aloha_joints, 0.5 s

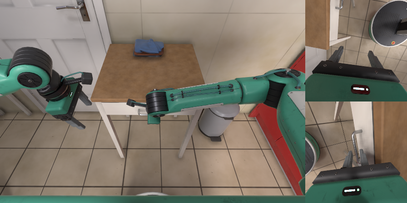R joints 78 22 -101 113 46 -78 8, 528 6 741, 43 10 -90, 90 0 44, 23. L joints 80 65 -75 136 90 -86 -20, 419 230 896, 9 -18 -98, -100 0 -9, 80. Torso joints 521. Base. Head 0 50. Camera 132 1 1307, 64 0 -77, 0 -100 0
[1.395, 1.136, -1.301, 2.374, 1.567, -1.501, -0.351, 0.73, 1.353, 0.379, -1.760, 1.971, 0.804, -1.354, 0.137, 0.21, 0.521, 0.000, 0.000, 0.000, 0.000, 0.873]

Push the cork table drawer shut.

[1.395, 1.135, -1.301, 2.374, 1.567, -1.501, -0.351, 0.73, 1.381, 0.391, -1.734, 2.027, 0.839, -1.399, 0.150, 0.21, 0.521, 0.000, 0.000, 0.000, 0.000, 0.873]
